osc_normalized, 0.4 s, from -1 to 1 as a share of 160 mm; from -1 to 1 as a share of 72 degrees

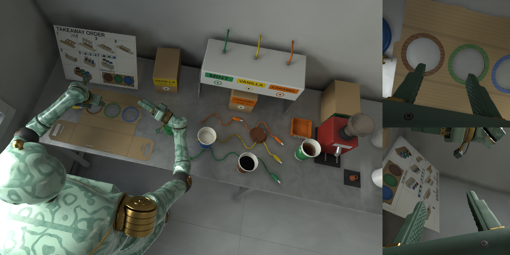R 563 -72 169, 31 93 19, -56 2 83, 60. L 544 179 96, 26 0 -97, -3 -100 -1, 60. Base. Camera 45 -398 1277, 37 6 -93, 20 -98 1

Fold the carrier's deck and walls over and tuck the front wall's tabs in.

[0.001, -0.006, 0.002, 0.000, 0.000, 0.000, -0.09, 0.072, -0.013, -0.379, 0.004, 0.176, -0.002, -0.10, 0.000, 0.000, 0.000]
